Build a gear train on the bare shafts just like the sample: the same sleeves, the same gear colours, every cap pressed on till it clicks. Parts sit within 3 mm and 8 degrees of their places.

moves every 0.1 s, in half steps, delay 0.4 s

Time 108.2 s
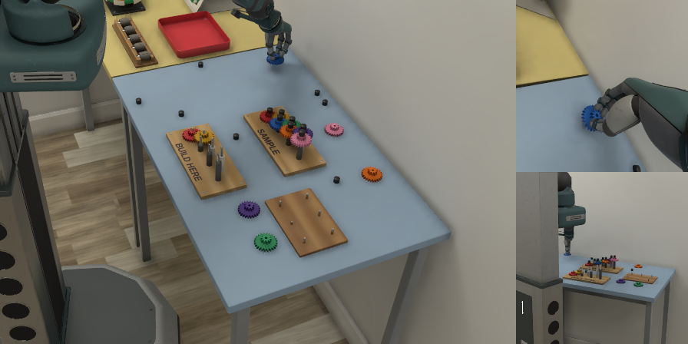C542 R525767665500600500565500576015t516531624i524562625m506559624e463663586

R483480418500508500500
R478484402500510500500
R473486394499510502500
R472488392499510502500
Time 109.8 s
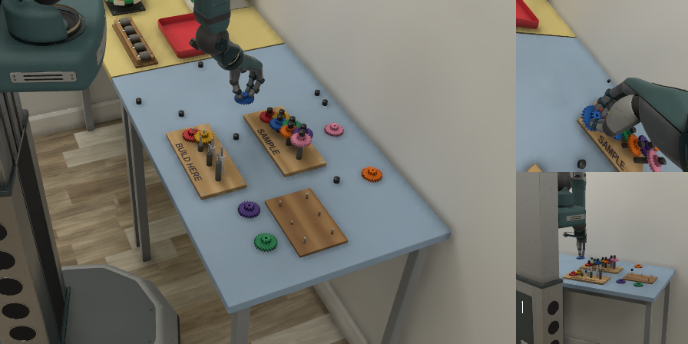C542 R502756598501600501580499560015t516531624i524562625m506559624e474617573

R437498418500510500500
R444508431500510500500
R459516450
R472522467499504502500
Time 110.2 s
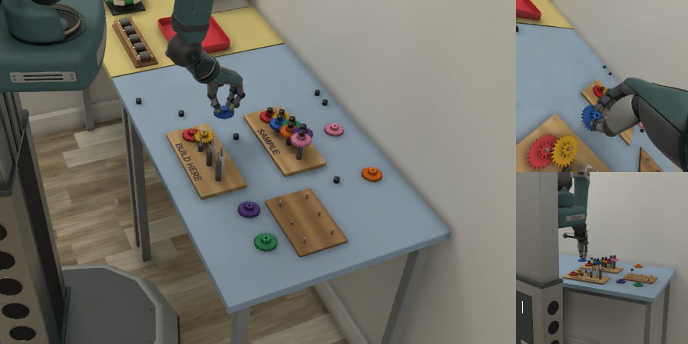C542 R489754579500600500584500554015t516531624i524562625m506559624e477614567

R486518483
R495512493
R499506497
R500502500500500500500
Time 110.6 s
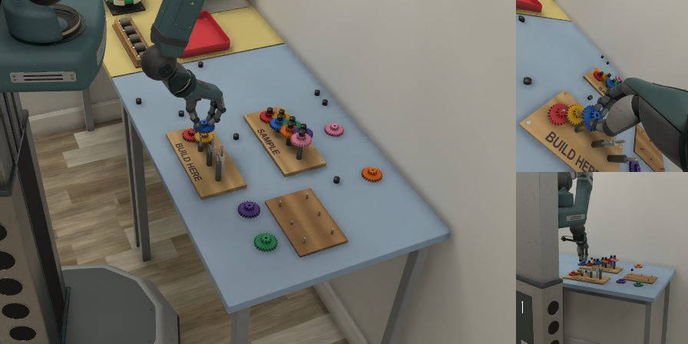C542 R478755566500600500587499549015t516531624i524562625m506559624e481619563

R502500501
hold
hold
hold
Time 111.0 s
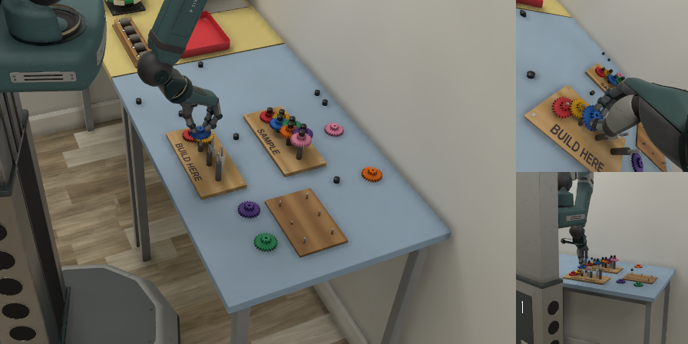C542 R477758565500600500588500548015t516531624i524562625m506559624e482623563

R500502500
R498504499
R498510499
R500512500
R500514500498498499500
R500514500496496498500
R500514500496494498500
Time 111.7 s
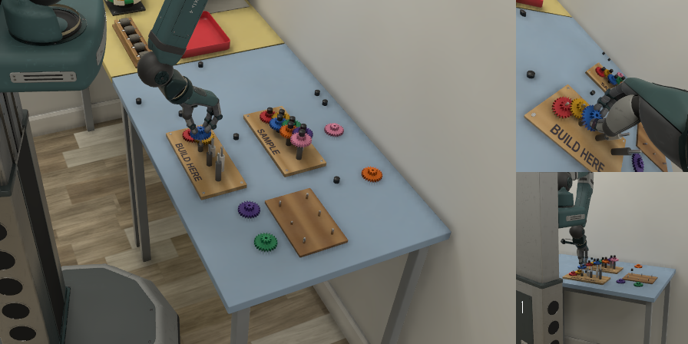C542 R477758565500600500588500548015t516531624i524562625m506559624e482623563

R500514500496494498500
R500512500
R500508500498496499500
R500508500
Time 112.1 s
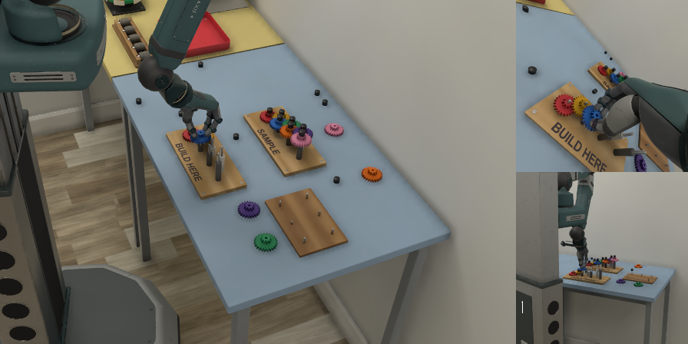C542 R477761565501600499587500550015t516531624i524562625m506559624e483626564

R500512500
R500512500502502501500
R500510500502504501500
R500508500502504501500
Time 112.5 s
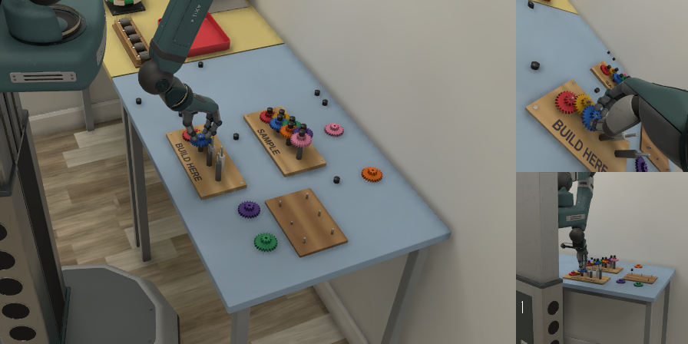C542 R477764565502600497585500553015t516531624i524562625m506559624e483629564

hold
Rt502516495
hold
hold
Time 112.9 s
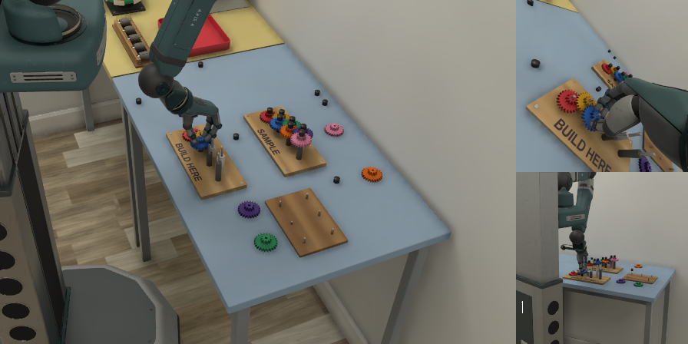C542 R477766565501600498586500551015t516531624i524562625m506559624e483631564

hold
Rt501508498i499496499m500497499
Rt500499500i500499500m500499500
Rt500498500i500502500m500502500
Rt500496500i500505500m500504500
R499494497t500495500i500508500m500509500
R501482498500502500500t500494500i500508500m500508500
R507460495500504500500t500497500i500504500
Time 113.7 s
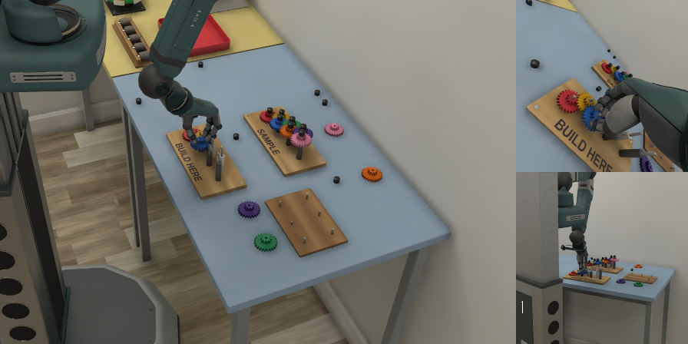C542 R477766565501600498586500551016t515530624i524562625m507560625e483632564

R518444487500506500500
R535440473500514500500i500499500
R552448458500522500500
R569466440500528500500
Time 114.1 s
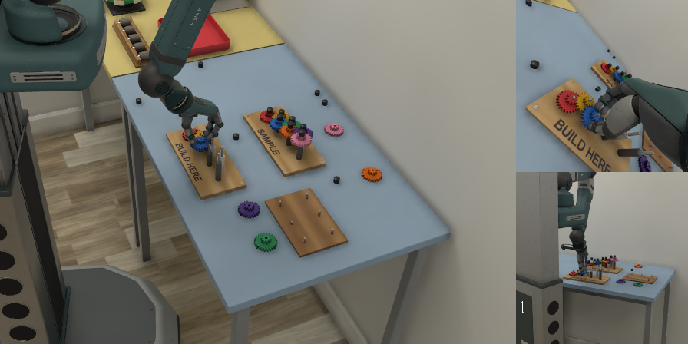C542 R477764565501600498586500551028t515525624i524569625m507567625e483630564

R577482426500532500500
R576498414500534500500
R573508407500534500500
R565516401500534500500
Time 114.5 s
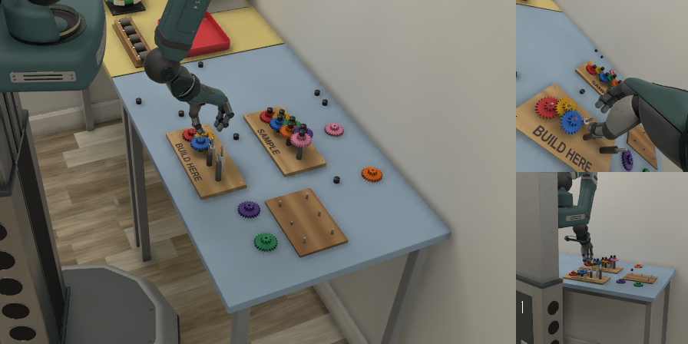C542 R484753560501600498591500542031t515524624i524570625m507569625e484616556

R560522398501534498500
R551524393501532498500
R543526391500532500500
R538526388500530500500
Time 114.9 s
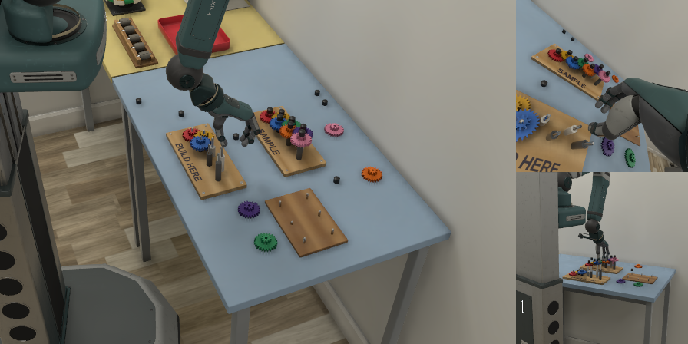C542 R499752544500600499598500520031t515524624i524569625m507569625e488612538

R531526387500530500500
R523526390498528499500
R516526395498526499500
R509524416498520499500
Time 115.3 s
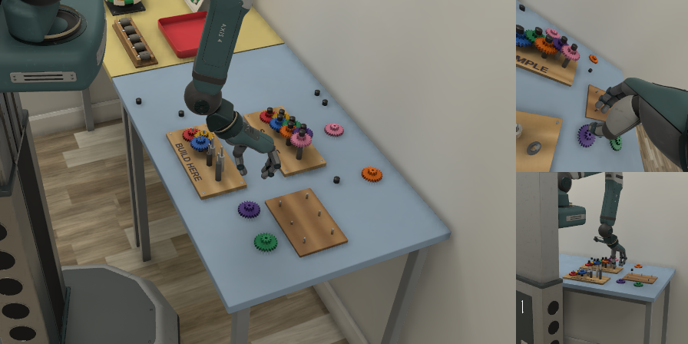C542 R510757523500600500600500496031t515524624i524569625m507569625e490616520

R504522438498514499500
R500518466
R499512486
R500506496
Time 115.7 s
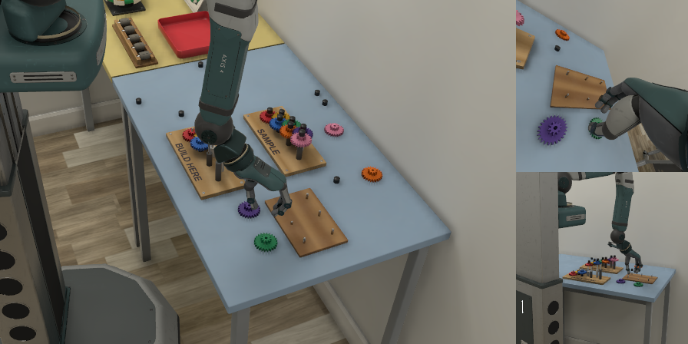C542 R516762501500600500597500476031t515524624i524569625m507569625e490621504

hold
hold
R498500499
hold
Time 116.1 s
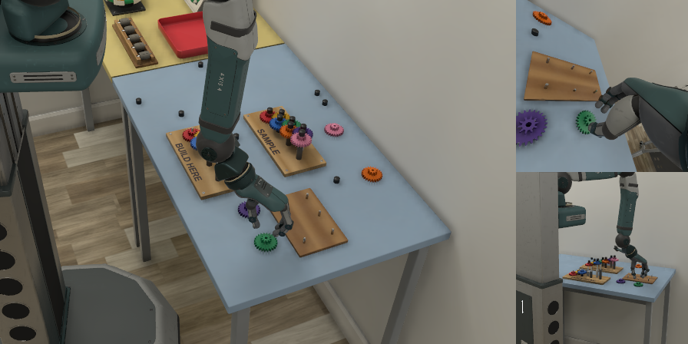C542 R516766493500600500595500470031t515524624i524569625m507569625e489625498

hold
hold
R500512500
R500522500
R500530500
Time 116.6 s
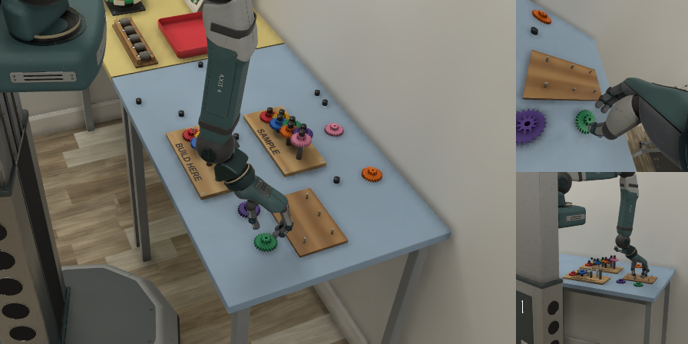C542 R516766493500600500595500470031t515524624i524569625m507569625e489626498

R500530500
R500526500
R500516500500502500500
hold
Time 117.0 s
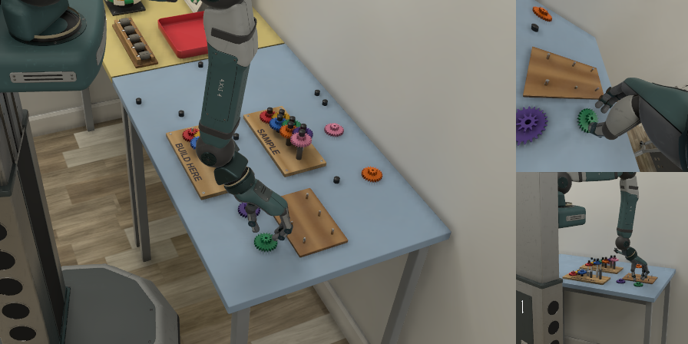C542 R516769493500600500595500470031t515524624i524569625m507569625e489628498

R500502500500500500500
Rt500502500i500499500
Rt501506499i499497500m500498500
hold
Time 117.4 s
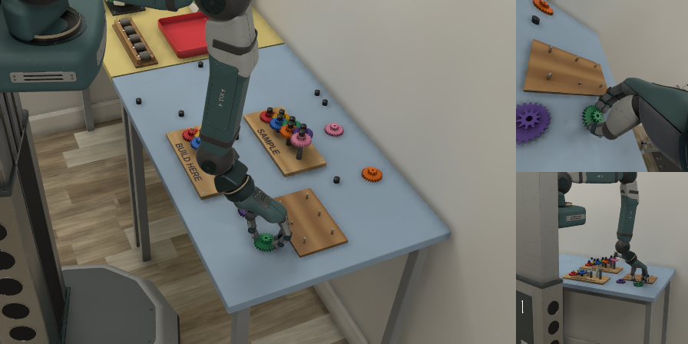C542 R517774493500600500595500469031t515524624i524569625m507569625e490633497

hold
Rt500505499i500497499m500498499
Rt500505499i500497499m500497499
Rt500506499i500497499
Rt500505499i500497500m500497500
Rt500506499i500497500m500497500
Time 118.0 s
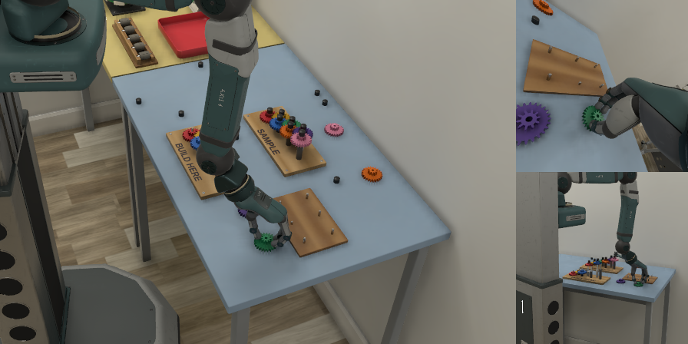C542 R517774493500600500595500470024t516528623i523567625m507568625e490633497

Rt501506499
hold
Rt502505499
hold
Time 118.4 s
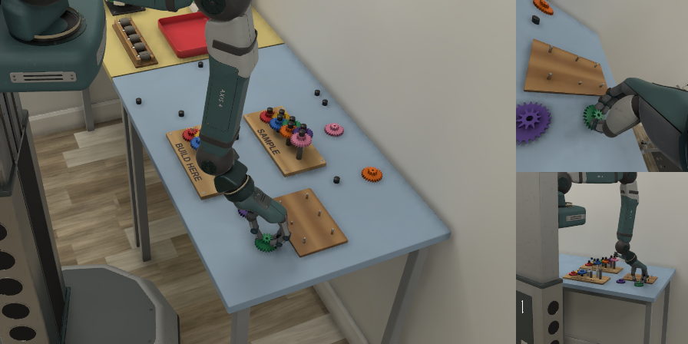C542 R517774493500600500595500470018t516532623i524564625m507565624e490633497

hold
hold
hold
hold
hold
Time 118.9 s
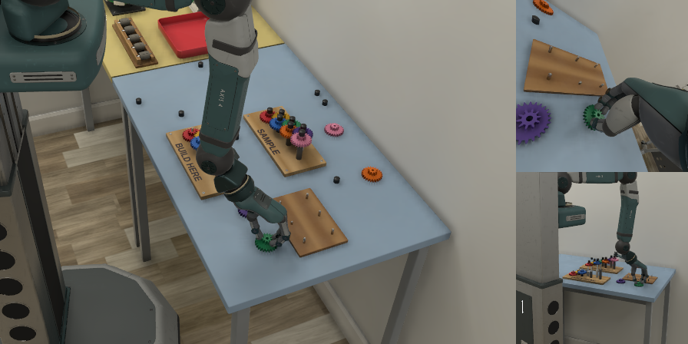C542 R517774493500600500595500470017t516533623i524564625m507565624e490633497

hold
R499492502
R499482506
R499468522500494500500t500505499
R497460544500490500500
R491456570500482500500t498505498
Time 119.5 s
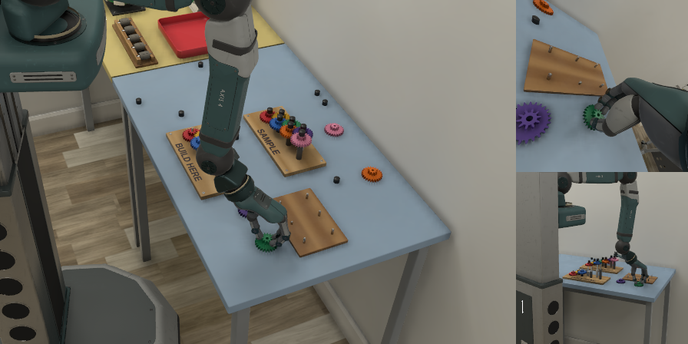C542 R516774493500600500595500470017t517533623i524564625m507565624e490633497

R485456590500478500500
R479458602500474500500
R473460608500472500500t500505499
R466462609502472501500
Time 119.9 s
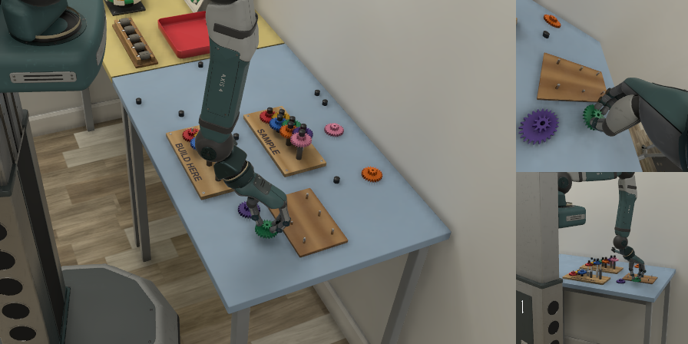C542 R516767499500600500597500474017t517533623i524564625m507565624e490627501

R462462609502470501500
R454462607502470501500
R448464604502470501500
R440470599502468501500
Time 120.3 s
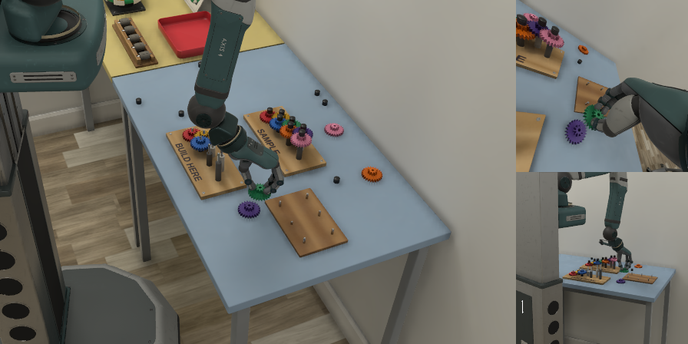C542 R511758520501600499600499494016t515533623i524564625m507565625e491619515

R435478595500468500500
R432496588502470501500
R436514577502472501500
R446528557502478501500
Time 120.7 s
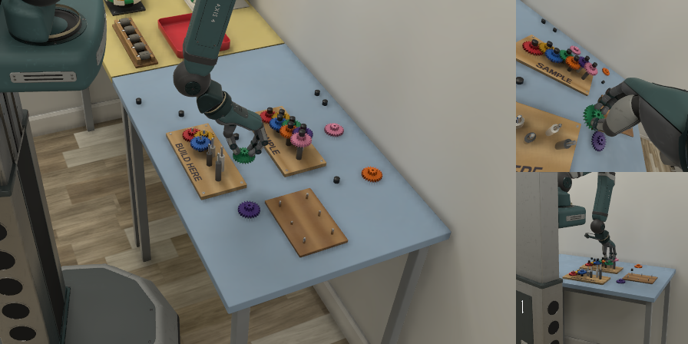C542 R501750540500600500599500515016t515533623i524564625m507565625e488611532

R461534538500484500500
R479528523
R490518510502496501500
hold
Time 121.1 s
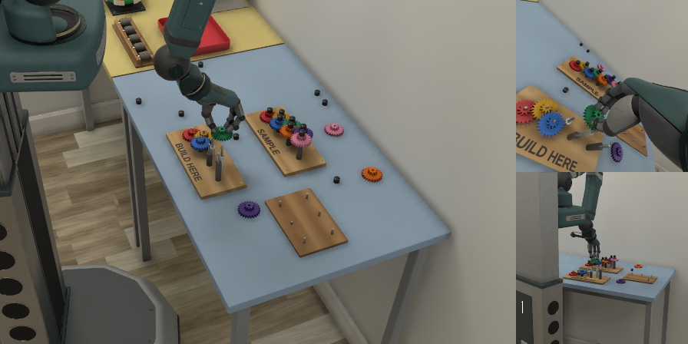C542 R488750556500600500594500535016t515533623i524564625m507565625e484612549

R499504502
hold
hold
R500498500500500500500
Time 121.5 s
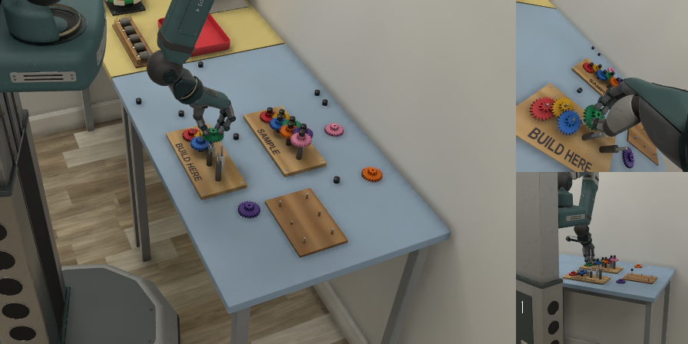C542 R484755560500600500591500541016t515533623i524564625m507565625e484619556

hold
hold
hold
R500502500
R500506500
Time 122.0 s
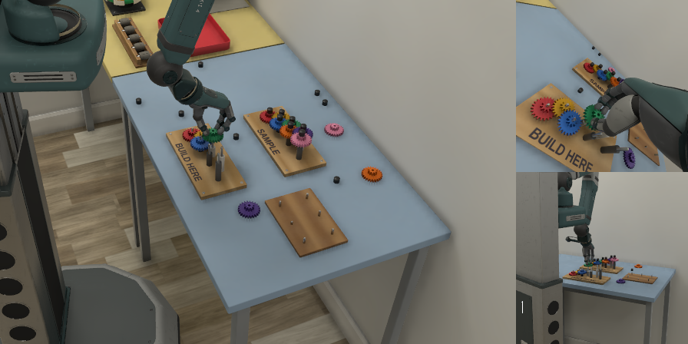C542 R484756560500600500591500541016t515533623i524564625m507565625e484619556

R500510500
R500512500
R498512499496494498500
R498514499495490497500
R499514502495490497500
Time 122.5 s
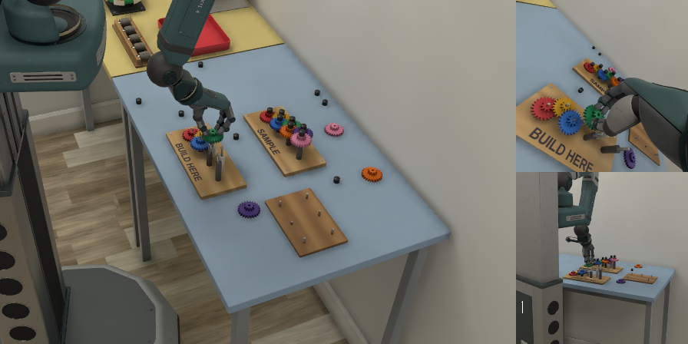C542 R484756560500600500591500541016t515533623i524564625m507565625e485620557

R499512502495490497500
R499510502495490497500
R500510500496492498500
R500510500
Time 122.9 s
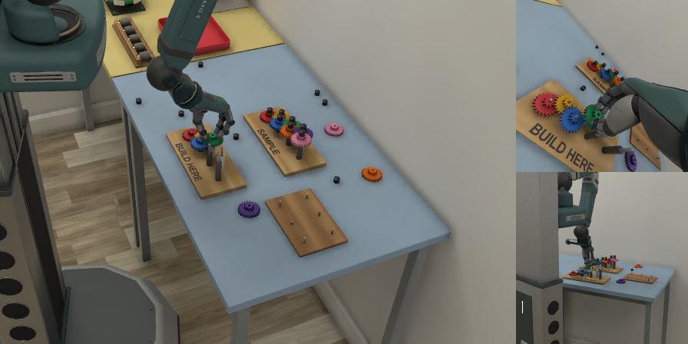C542 R484759560501600497590500544016t515533623i524564625m507565625e485623557

R500510500
R500512500502504501500
R501512498504506502500
R501508498504506502500
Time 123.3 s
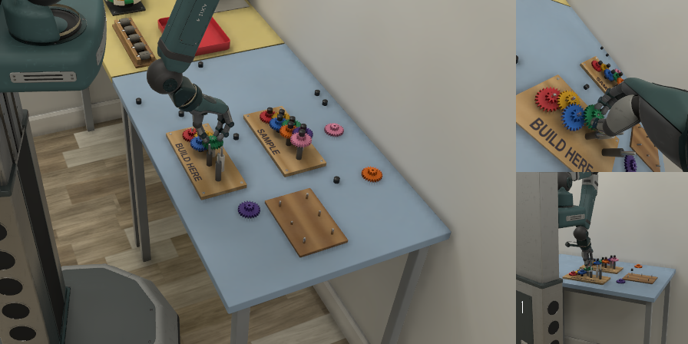C542 R484762560503600494587500550016t515533623i524564625m507565625e485625558

R500504500504504502500
Rt502505499
hold
R501502498500500500500t504504499
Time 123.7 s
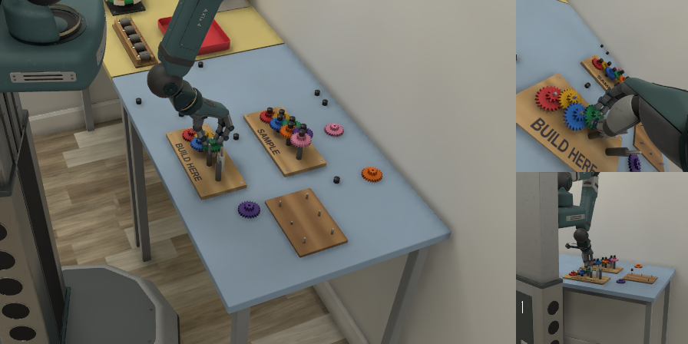C542 R484764560502600496588500547016t515533623i524564625m507565625e486628558

hold
Rt503503499m500498499
Rt500501500i500499500m500499500
R500500500t498499500i500501500m500501500
